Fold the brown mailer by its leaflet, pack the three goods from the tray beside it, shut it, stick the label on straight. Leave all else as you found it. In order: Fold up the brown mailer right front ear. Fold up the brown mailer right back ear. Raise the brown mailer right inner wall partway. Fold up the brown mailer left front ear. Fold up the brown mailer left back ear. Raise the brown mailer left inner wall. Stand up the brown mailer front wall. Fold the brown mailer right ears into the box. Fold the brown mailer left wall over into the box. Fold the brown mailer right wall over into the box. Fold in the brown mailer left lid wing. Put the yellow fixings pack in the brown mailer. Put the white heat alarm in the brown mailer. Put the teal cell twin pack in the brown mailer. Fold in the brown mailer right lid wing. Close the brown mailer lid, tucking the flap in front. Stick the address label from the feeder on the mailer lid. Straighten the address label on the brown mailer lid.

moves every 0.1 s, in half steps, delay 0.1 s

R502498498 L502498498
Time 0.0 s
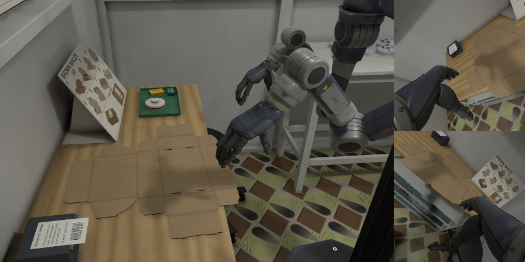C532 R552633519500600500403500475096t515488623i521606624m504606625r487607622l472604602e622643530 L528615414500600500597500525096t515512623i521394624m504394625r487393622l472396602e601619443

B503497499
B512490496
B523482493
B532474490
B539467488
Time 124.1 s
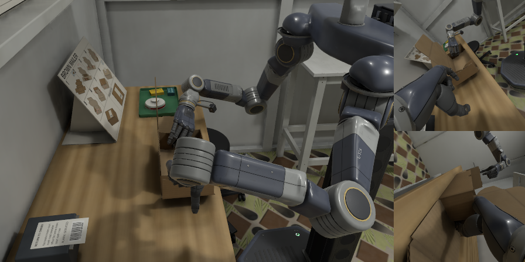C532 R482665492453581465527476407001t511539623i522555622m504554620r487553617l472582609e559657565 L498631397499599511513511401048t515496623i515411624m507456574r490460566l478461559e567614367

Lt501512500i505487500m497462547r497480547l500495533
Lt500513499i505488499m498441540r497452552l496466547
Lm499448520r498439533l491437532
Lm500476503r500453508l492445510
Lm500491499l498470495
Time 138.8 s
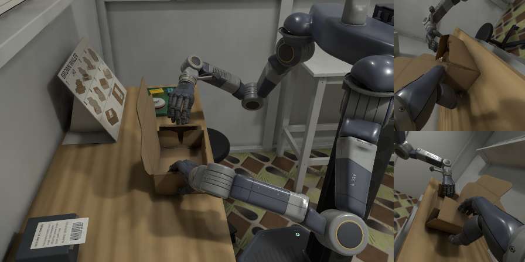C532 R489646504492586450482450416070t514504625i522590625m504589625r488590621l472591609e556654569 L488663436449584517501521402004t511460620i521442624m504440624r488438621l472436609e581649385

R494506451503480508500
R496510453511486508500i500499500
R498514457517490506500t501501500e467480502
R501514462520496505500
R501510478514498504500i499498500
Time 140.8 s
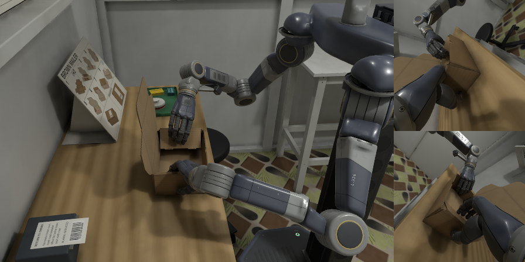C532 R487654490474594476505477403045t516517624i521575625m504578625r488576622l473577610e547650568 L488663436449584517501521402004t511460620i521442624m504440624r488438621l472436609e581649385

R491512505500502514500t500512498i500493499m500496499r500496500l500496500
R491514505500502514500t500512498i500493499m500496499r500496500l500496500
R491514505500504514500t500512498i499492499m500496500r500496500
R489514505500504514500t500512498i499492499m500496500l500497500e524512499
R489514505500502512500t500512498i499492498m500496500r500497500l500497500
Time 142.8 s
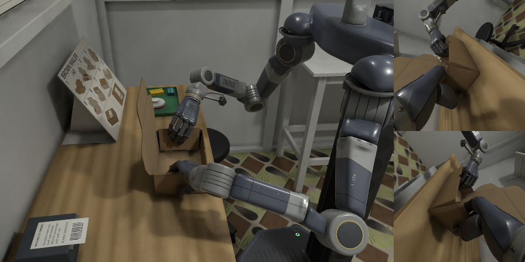C532 R485658493453586479505479402015t514532622i521562625m504563624r487562622l472563610e558656567 L488664436449584517502520402004t511460620i521442624m504440624r488439621l472436609e581649385

R478536501498478502500t504517495m500495498r501493498 L493532505
R480536497500484498500t505518493i500490496m500498499r501497499 Ll501502500
R484536496500494498500i500492497
R489536494r500498500
R491540491t504513495l501499499
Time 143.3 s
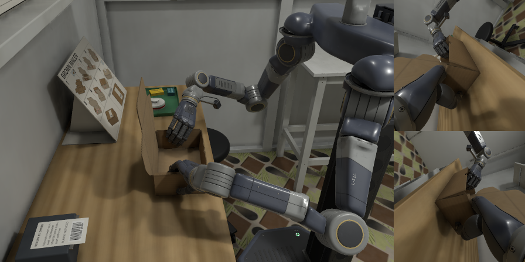C532 R482662495451583473516478404004t513540619i521558623m504560622r488560621l472564610e559657567 L488664436449584516502520402004t511460620i521442624m504440624r488439621l472436609e581649385

R489546490r500497499l501498499
R489548490
R489546490
R489544490
hold
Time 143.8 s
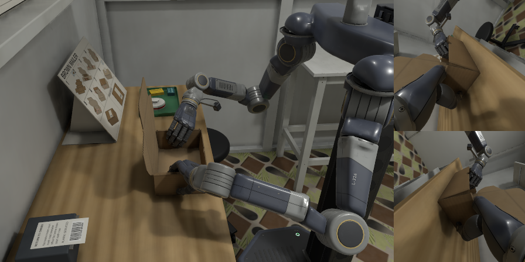C532 R482664494451583473515477404004t511540619i521558623m504560622r487560621l472564609e560657566 L488664436449584516502520402004t511460620i521442624m504440624r488439621l472436610e580649385

hold
hold
hold
L493536505t506487496i499508497e509508505
L493542505t506490497i499507497m500502499
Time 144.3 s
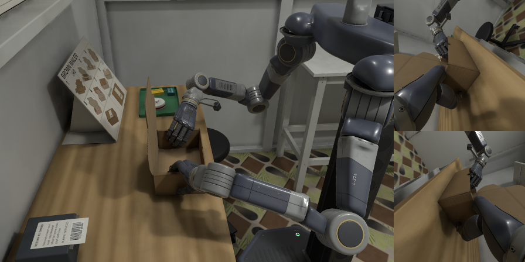C532 R482664494452583473515477404004t511540619i521558623m504560622r487560621l472564609e560657566 L488664436449584516502520402004t511460620i521442624m504440624r488439621l472436610e580649385

L493546505t506492498i499505498
L494550503t506493498m500501499r500501500
L494548503496504501500t506494499i500504499m500501500
Lt506494499i500503499
Lt506495499m501500500
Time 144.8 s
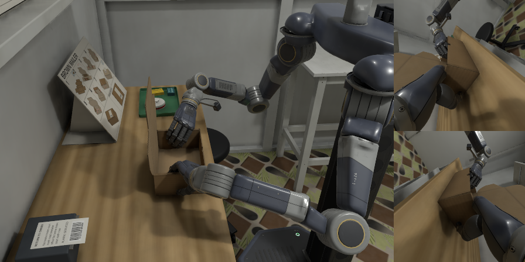C532 R482664494452583473515477404004t511540619i521558623m504560622r487560621l472564609e559657566 L488664436450585517502520402005t511462620i520443623m504440623r488439621l472437609e580648384

Lt505491498i500506499m501503500
Lt504493498i500504499m500502500l500501500
R489536490508496499500 L492542501497504506500t501498500i500501500m499501500
R489530490512498500500 L492538501t500501500i500499500m499498500r500499500l500499500
L492534501497504506500t500502500i500497500m500497500r500497500l500497500
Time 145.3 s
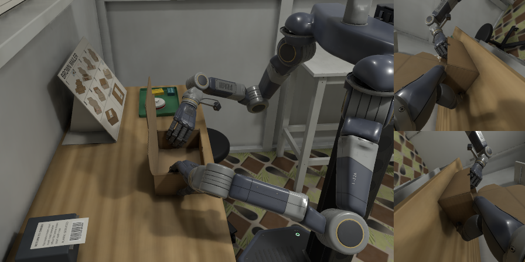C532 R482664494452584474515479403004t511540619i521558623m504560622r487560621l472564609e558657567 L488664437450585517501521402006t511463621i521443624m504442624r488440621l472437609e580648384

L492530499499504506500t500503500i500496500m500495500r500496500l500496500
L492526499499504506500t500503500i500495500m500495500r500495500l500495500
L492522499499504506500t502513502i500488501m500489501r500490500l500489500
L492518497499504506500t504516502i500488501m500490501r500490500l501490500
L492514497499504506500t504511502m500492501
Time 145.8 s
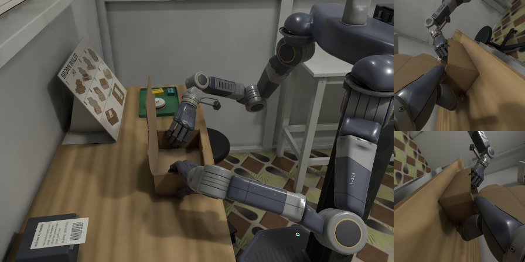C532 R482664495452584476516481403004t512540619i521558623m504560622r487560621l473563609e558656567 L488664437451585520499522402020t511470622i521436624m504434624r488433621l472430610e579648384

L492510497501504506500i500496501
L494506497t502503501i500498500
Rt506517495i499488496m500496500 L494494497500502502500t502503501
L498478498500502500500t502503501i500499500
L512466500501502494500t500501500
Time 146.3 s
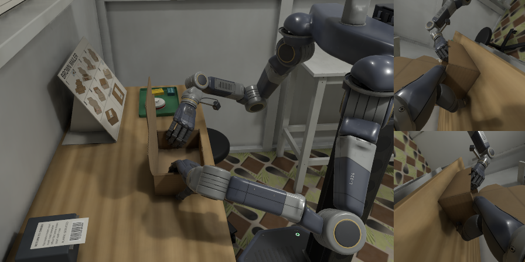C532 R482664494452584475516481403004t512540619i521558623m504560623r487560621l473563609e558656567 L488663437450584521495522403040t515481624i521426625m504426625r488426621l473423609e579647384

L526458499500502486500t499499500e495476477
Ri500488496 L533452498498500484500e493472473
L531448498500496484500e495474477
L527442497500488484500e497474477
L525440497500486484500e497472477
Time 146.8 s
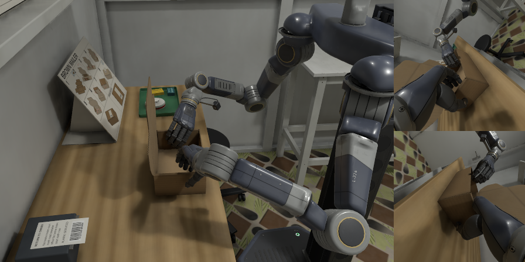C532 R482664494452584476516481403004t512540620i521558624m504560623r487560621l473563609e558656567 L496650437459589521498522403040t515481625i521426625m504426625r488426621l473423609e577641379

L514464498501490490500
hold
hold
hold
hold
hold
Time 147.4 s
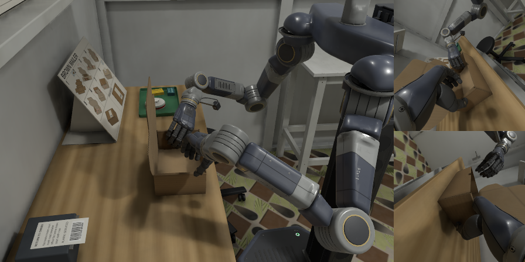C532 R482664494452584476516481403004t512540620i521558624m504559623r487560621l473563609e558656567 L500641437464591519507523403040t515481625i521426625m504426625r488426621l473423609e577638376

hold
L494504497
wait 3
Lt505498500i501496500m500499500
Lt528486498i501481499m500486503r499495501l499499500
Lt548464486i503459492m500460501r498481503l497490498
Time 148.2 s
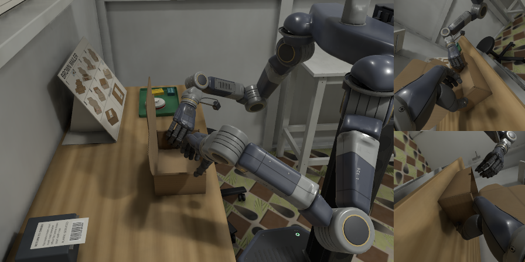C532 R482664494452584476516481403004t512540620i521558624m504559623r487560621l473563609e558656567 L499642437464591519507523403041t518480625i521423625m504425625r488425621l473423609e577638376

Lt547445469i505443478m501440490r496452493l492475493
Lt521436457i504457479m501440476r496440478l490462482
Lt495449462i502477484r497459481l491465478
Lt485470478i501493493m500484486r498478483l496482485
Lt489489493i501495494m500494493r499491491l498492492
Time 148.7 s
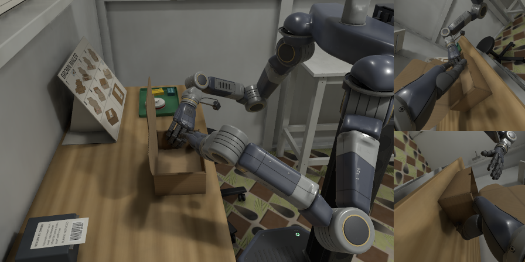C532 R482664494452584476516481403004t512540620i521558624m504559623r487560621l473563609e558656567 L500642437464591519507523403032t565404579i526362603m504351606r483362605l461381590e577638376

Lt493496499i501495494
L495498493503498492500t496498500m500498498l499498498
L494492487509494479500i500498498l500499499
L492488483514490472500l500500499
L493486479516488470500t501500500l500500499
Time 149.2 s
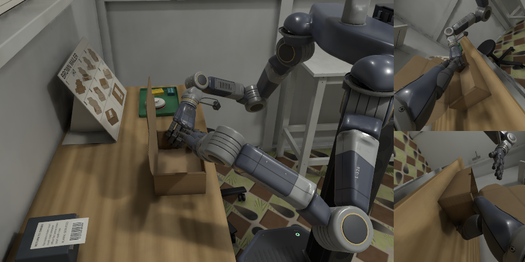C532 R482664494452584476516481403004t512540620i521558624m504559623r487560621l473563609e558656567 L499640435473594522513526404030t556396575i527356597m504347602r482355597l460377585e575636375

L493488479514490470500
L490488481514490468500l499500500
L490488481516488468500t499500500l500500501e489482492
L493488479516488470500
L493488477514490470500t499500500
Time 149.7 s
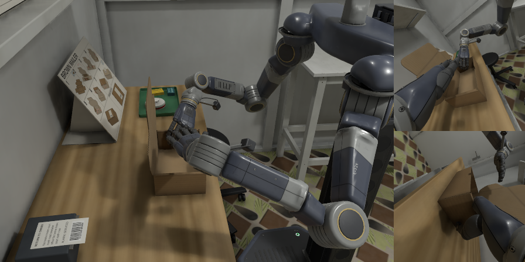C532 R482664494452584476516481403004t512540620i521558624m504559623r487560621l473563609e558656567 L499636430498594535532534412030t556396574i527356597m504347602r482355597l460377585e572632374

L493490479514490470500
L492490481514490470500
L492490481514490470500
L493490479514488468500
L493490479514488468500
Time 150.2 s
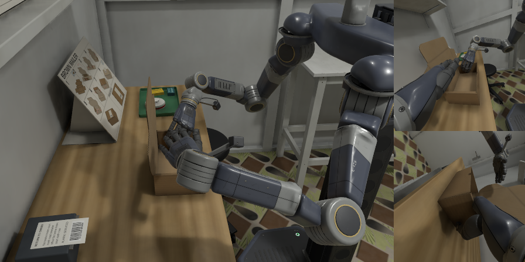C532 R482664494452584476516481403004t512540620i521558624m504559623r487560621l473563609e558656567 L499632425520585549551534421030t556396574i527356597m504347602r482355597l460377586e569629373

L493490479514490470500e495488495
L492490481516490470500e497488496
L492490481516488470500
L495492479514490470500
L495492479514490470500
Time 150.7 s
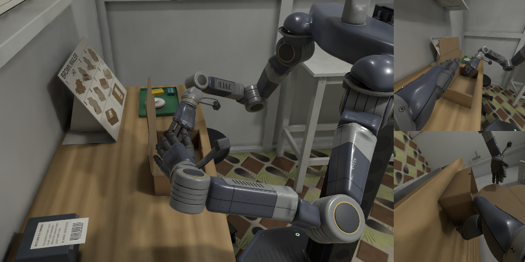C532 R482664494452584476516481403004t512540620i521558624m504559623r487560621l473563609e558656567 L499628420537567564568528432030t556396574i527356597m504347602r482355597l460377586e568627373

L492492481514490470500
L494490481514490470500
L494490481514490468500
L497492479516488468500
L497492479516488470500
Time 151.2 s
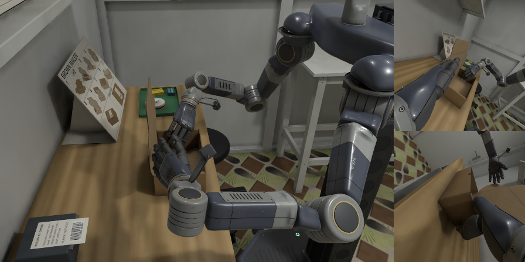C532 R482664494452584476516481403004t512540620i521558624m504559623r487560621l473563609e558656567 L499624415547544577581514443030t556396574i527356597m504347602r482355597l460377586e567626373

L497492479514490470500e507498493
L494492481514490470500e509498493
L494492481514490470500e511502495
L496492481516490470500
L496492481516488468500
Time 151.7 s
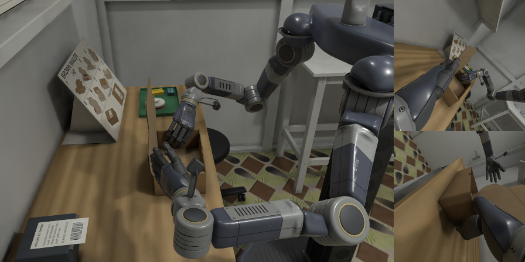C532 R482664494452584476516481403004t512540620i521558624m504559623r487560621l473563609e558656567 L499620410547518586588497452030t556396574i527356597m504347602r482355597l460377586e569627372

L496492481514488468500
L496494483514490470500
L494498485516490470500
L482502485514490474500
L466508485509494481500
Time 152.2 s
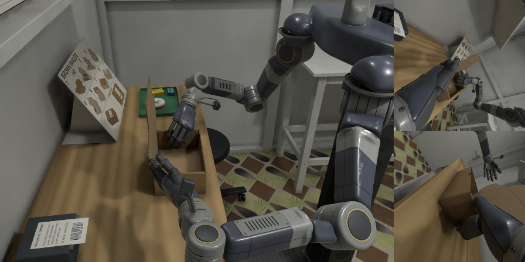C532 R482664494452584476516481403004t512540620i521558624m504559623r487560621l473563609e558656567 L498617406539492592589478460030t556396574i527356597m504347602r482355597l460377586e573630372

L450514497506496489500e463480507
L443520519
L454518540
L479510556
L507502553
